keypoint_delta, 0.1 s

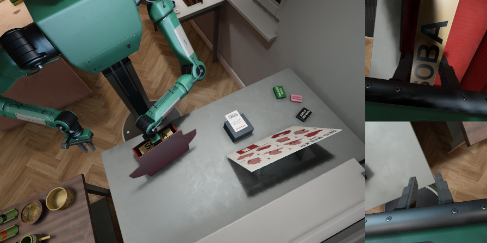R -575 902 309, 7 94 -34, -98 1 -18, 31. L -243 967 367, -1 100 0, 58 0 -81, 44. Base. Camera 1049, -9 89 44, 99 10 0

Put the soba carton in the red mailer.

R500500501500499499500499499 L502541503497499502503500494 B500500500
